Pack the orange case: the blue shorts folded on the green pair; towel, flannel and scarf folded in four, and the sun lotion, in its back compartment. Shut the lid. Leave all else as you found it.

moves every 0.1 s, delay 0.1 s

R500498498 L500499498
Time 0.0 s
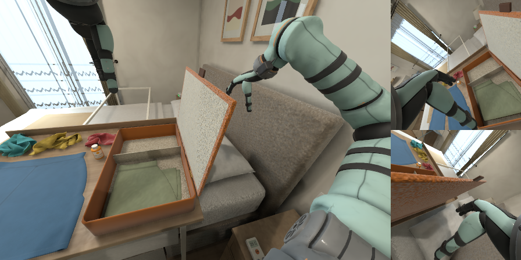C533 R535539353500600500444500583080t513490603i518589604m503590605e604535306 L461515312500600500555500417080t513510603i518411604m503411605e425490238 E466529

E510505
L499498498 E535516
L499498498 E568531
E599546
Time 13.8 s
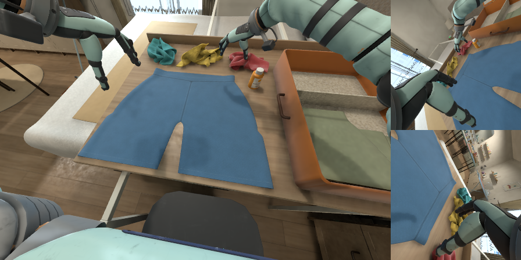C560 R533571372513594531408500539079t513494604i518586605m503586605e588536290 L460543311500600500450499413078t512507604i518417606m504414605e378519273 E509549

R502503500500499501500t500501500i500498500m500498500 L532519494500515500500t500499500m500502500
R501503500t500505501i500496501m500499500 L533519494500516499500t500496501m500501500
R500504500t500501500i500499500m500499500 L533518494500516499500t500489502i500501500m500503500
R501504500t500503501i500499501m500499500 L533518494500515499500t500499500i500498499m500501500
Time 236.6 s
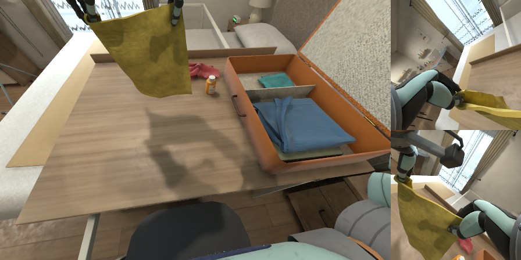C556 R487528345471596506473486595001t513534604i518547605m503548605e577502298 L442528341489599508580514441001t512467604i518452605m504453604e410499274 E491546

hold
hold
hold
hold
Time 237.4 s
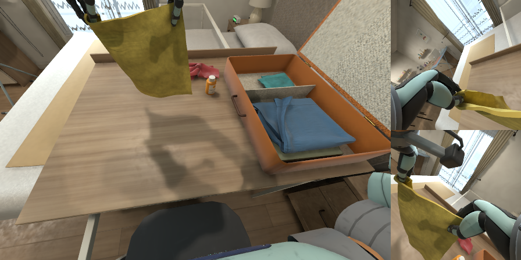C556 R487528345471596506473486595001t513534604i518547605m503548605e577502298 L442528341489599508580514441001t512467604i518452605m504453604e410499274 E491546

hold
hold
hold
hold
R498500506 L497499506
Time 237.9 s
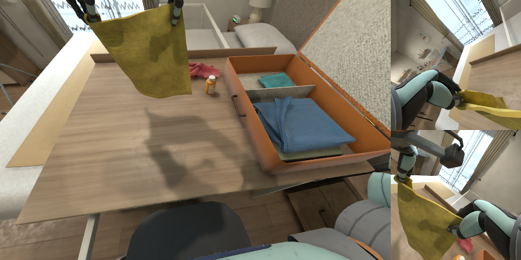C556 R487528345471596506473486595001t513534604i518547605m503548605e577502298 L442528341489599508580514441001t512467604i518452605m504453604e410499274 E491546

R495502515 L494500514e506505507
R492505525501500499500 L492502523e508508510
R490507530 L490503528500501500500
R489508531501501500500 L489504529
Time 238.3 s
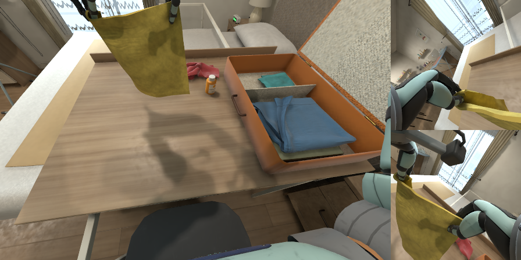C557 R484530355472596506472486595001t513534604i518547605m503548605e571505302 L439529351489599507579513441001t512467604i518452605m504453604e413502278 E491546

R489509530502501500500 L489507528501501500500
R489510529502501499500 L489508527501502501500
R489512528 L489510526
R490516527502501499500 L489513524501501500500
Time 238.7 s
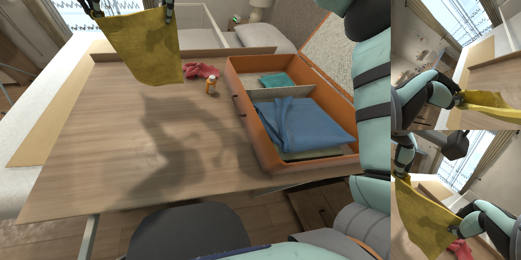C557 R479535369473596507473485595001t513534604i518547605m503548605e561511306 L434533363489599507578513439001t512467604i518452605m504453604e417509284 E491546

R491519525503502499500e478514506 L490517522501502500500
R492524519503502499500 L492522516501502500500
R494528510503502499500 L495525509501502500500
R498529498 L499527497501502500500
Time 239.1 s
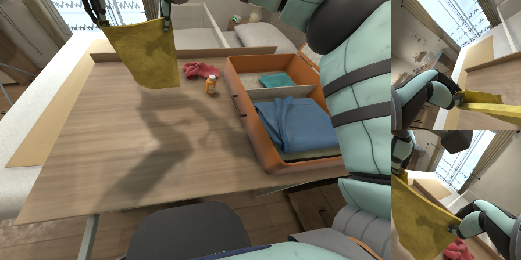C557 R476546378476596511475483595001t513534604i518547605m503548605e554516308 L430543371489599508577513437001t512467604i518452605m504453604e417516287 E491546

R502528487502500501500 L502528485501502500500
R504525480502500501500 L504526477500502500500
R504523477502500500500 L504524475500502500500
R504522476501500500500 L504524474
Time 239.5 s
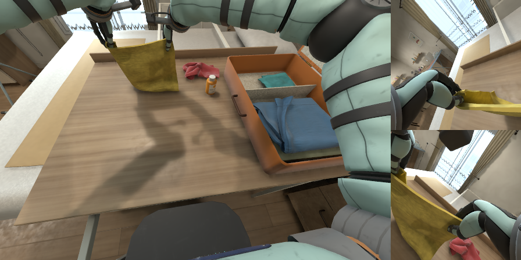C557 R476557372475596514476480595001t513534604i518547606m503548605e559519309 L431554365489599509575514435001t512467604i518452605m504453604e410519285 E491546

R504523476501500501500 L504523474499501500500
R504522476502500501500 L504523474497502500500
R505522475e508503500 L504523474496502499500
R505522474501500500500e506506501 L504522473497501499500
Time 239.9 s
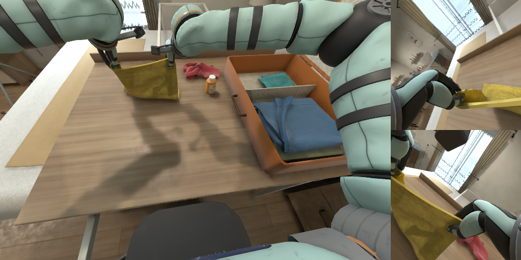C557 R478568362474595516476477594001t513534604i518547606m503548605e565521310 L433565354489599508573513433001t512467604i518452605m504453604e402521281 E491546

R504521473502500500500e505509502 L504521472497501500500
R504521472502500500500 L505521472496501500500
R505521473501500500500 L505520473496501500500
R505519473501500501500 L505519472496502500500
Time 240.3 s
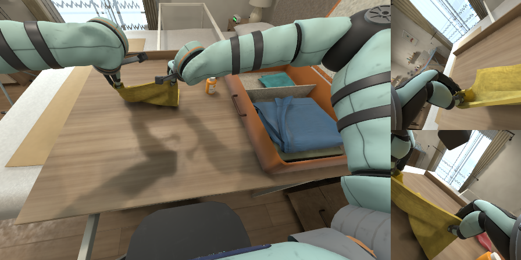C557 R479577351474594519476474594001t513534604i518547606m503548605e569523310 L434575342490599504572510431001t512467604i518452605m504453604e397522279 E491546

R505519472502500501500 L504519471496502500500
R504518471502500500500 L504519471497501500500
R504518471502500500500 L505518471497501500500
R504517471502500500500e498510503 L505518470496502500500
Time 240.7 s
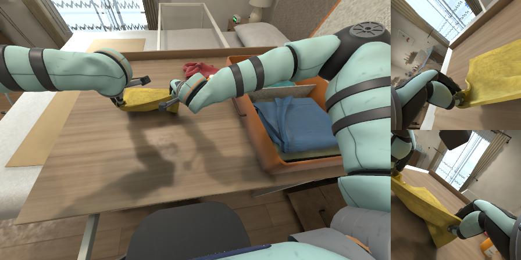C557 R481587337472593523477471593001t513534604i518547606m503548605e570530311 L436585328490599499570507429001t512467604i518452605m504453604e394524277 E491546

R505517471502500500500e497510503 L505518470496502500500
R505516471502500500500e496513503 L505517470497501500500
R504515470502500500500e494515503 L505516470497502500500
R504515469e492516503 L505516469496502500500
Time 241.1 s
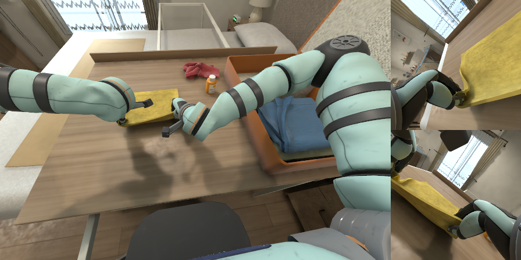C557 R483594326472593525477468592001t513534604i518547606m503548605e568534312 L438593316489599496568504427001t513467604i518452605m504454604e393525276 E491546

R505514470501500501500 L505515470496501500500
R504511477502500501500e497522502 L504512476497501500500
R503507484e500524501 L503507484498501500500
R502503491e502516500 L502503491
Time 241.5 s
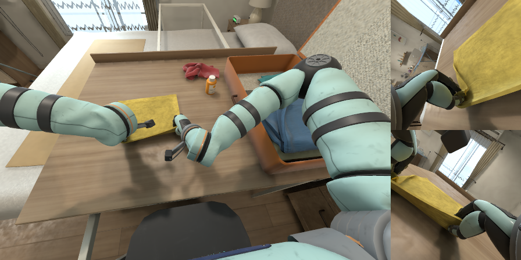C556 R485600316471592528477465591001t513534604i518547606m503548605e566542314 L440599305489599491567501425001t513467604i518452605m504454604e393527277 E491546

L501500497499500500500
hold
hold
hold
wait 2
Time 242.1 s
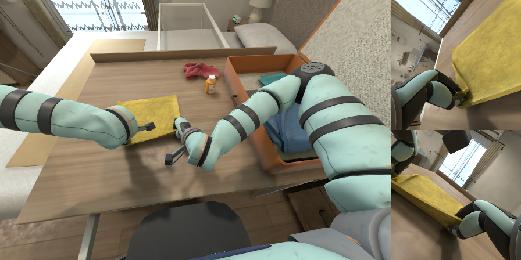C557 R485601314471592527477466591001t513534604i518547606m503548605e566546313 L440600304489599490566500425001t513467604i518452605m504454604e394527277 E491546

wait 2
L500499500t502486495i499509497m500503499
L500499500500501499500t502487495i499508497
L500500500500502498500t501491497i500506498m500501500
L500500500500502498500t501499499i500501499m500498500
L499500500500502498500t500507501i500495501m500493501
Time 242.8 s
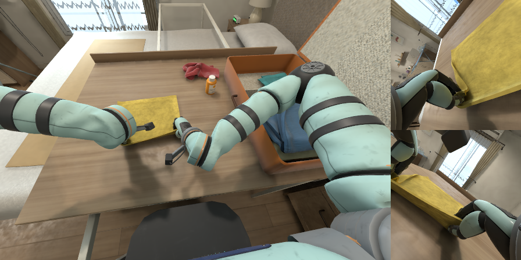C557 R485601314471592527477466591001t513534604i518547606m503548605e566546313 L440600305491599490565499424002t513467604i518452605m504454604e392528276 E491546

L499501500t500505501i500498501m500496501
L499501500500502499500t500510500i500492500m500491500
R501499500 L498501500500503498500t500504500i500498500m500498500
L493501500500506496500t500507500i500494500m500494500
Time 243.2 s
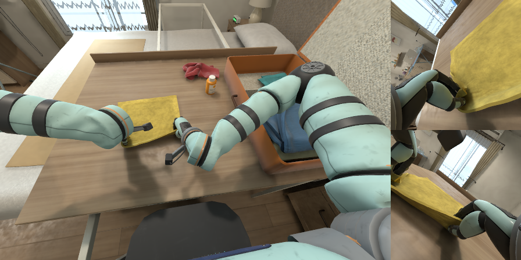C557 R485601315471592527477466591001t513534604i518547606m503548605e566546313 L439601305493599490563497422016t513475605i518446605m504446605e389530274 E491546

L487501499500510495500t500502500i500498500m500498500
L483500498501512494500t500506500i500493500m500494500
L480499497501512495500t500502500i500496500m500498500
L479499496501511495500t499506500i500492500m500496500
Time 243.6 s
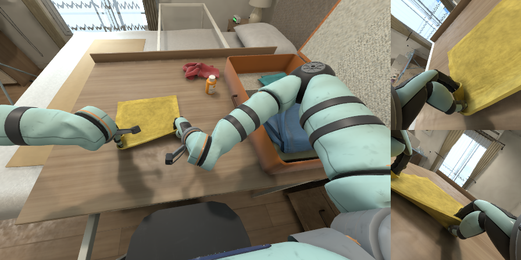C557 R485601315471592527477466591001t513534604i518547606m503548605e566546313 L435602305499600491552493415023t513479605i518443605m504442605e380533265 E491546

L480499496501510495500t499504500i500495500m500498500
L480498496501511496500i500497500m500497500
L482498497502512496500m500497500
L487498497502513495500t500501500
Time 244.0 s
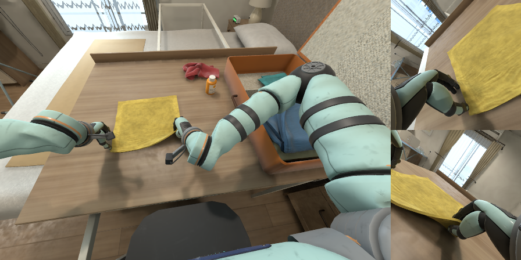C556 R485601315471592527477466591001t513534604i518547606m503548605e566546313 L425602304504600492536491407034t513484605i518437605m504439605e371533248 E491546

L492497498501514496500t500502500i500499500m500498500
L497495498501515497500
L501494498502516498500t500502500i500498500m500498500
L502492498502516499500
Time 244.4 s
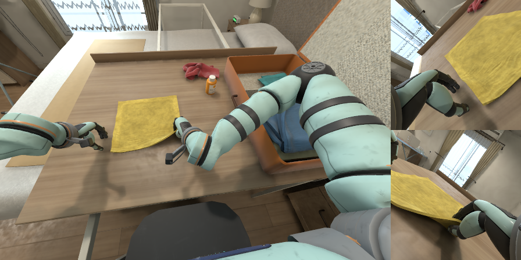C556 R485601315471592527477466591001t513534604i518547606m503548605e566546314 L421601303509599493515491402037t513485605i518436605m504436605e368531236 E491546

L502489498502515499500t500502500i500498500m500498500
L503488497501515499500
L504487497501515499500t500502500i500498500m500498500
L505485497501516499500i500499500m500499500
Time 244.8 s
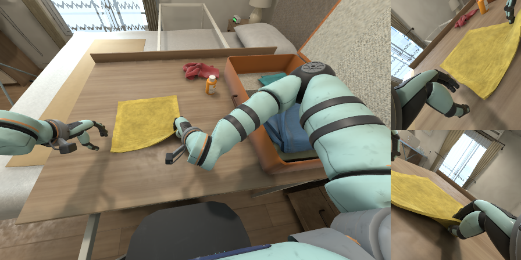C556 R485601315471592527477466591001t513534604i518547606m503548605e566546314 L422598303508599493492494401041t512487605i518434605m504434605e368528231 E491546

L506485496502515499500i500499500m500499500
L505487497501512499500
L504490498501508499500
L503494498500504500500
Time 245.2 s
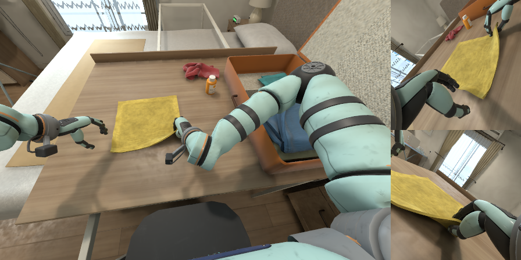C556 R485601315471592527477466591001t513534604i518547606m503548605e566546314 L424592302509599493471496405043t512488605i518433605m504433605e368526227 E491546

hold
L501499499500500500500
hold
hold
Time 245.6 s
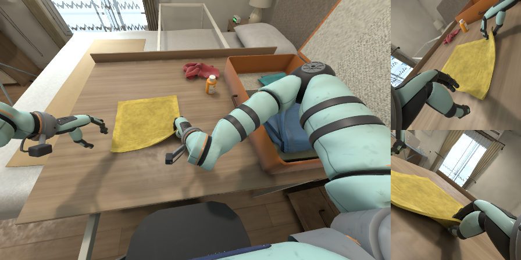C556 R485601315471592527477466591001t513534604i518547606m503548605e566546314 L424591301509599493467497406043t512488605i518433605m504432605e368526227 E491546

L507501497501501500500
L513504496503502501500t500501500
L518509495505503501500
L520514494506504500500
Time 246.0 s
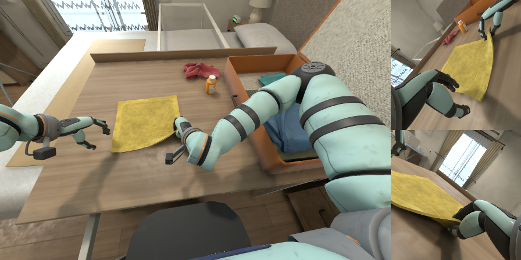C556 R485601315471592527477466591001t513534604i518547606m503548605e566546314 L426592301508600495466498406043t512489605i518433605m504432605e368527228 E491546

L518518495506504500500
L515520497505503501500
L510517498503501501500
L505512498
